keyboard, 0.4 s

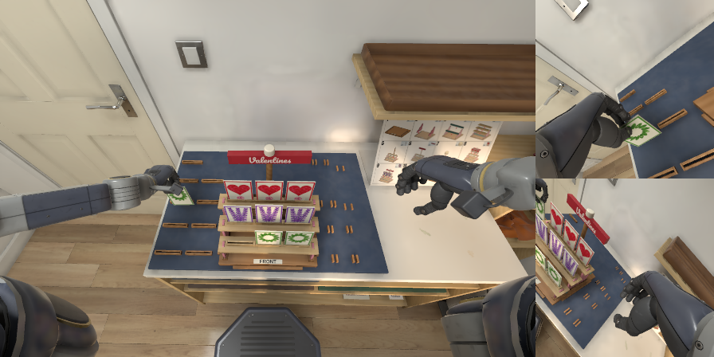R 291 402 234, 0 100 -1, -29 1 96, 32, tips 15 23 124, 21 70 126, 4 70 125, -12 71 122, -27 73 109. L -302 620 401, 1 99 11, -1 11 -99, 0, tips 15 -40 124, 24 -53 125, 6 -53 125, -10 -42 56, -22 -42 51. Base. Head 0 54. Camera 766, 0 82 58, 100 0 0

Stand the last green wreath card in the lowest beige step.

L> d35 r27 s81 i1
